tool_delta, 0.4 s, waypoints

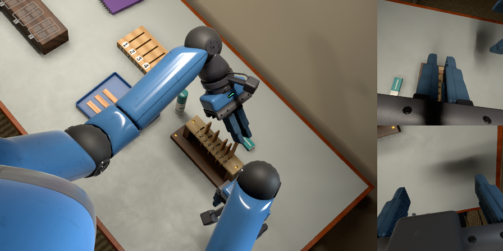R 242 1193 384, 0 100 0, 63 0 -78, 94. L 251 1136 557, 47 71 -53, -75 0 -66, 12. Camera 2132, 11 89 45, 99 -12 0

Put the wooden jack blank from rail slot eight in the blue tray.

R500500500 L540505433502496501488
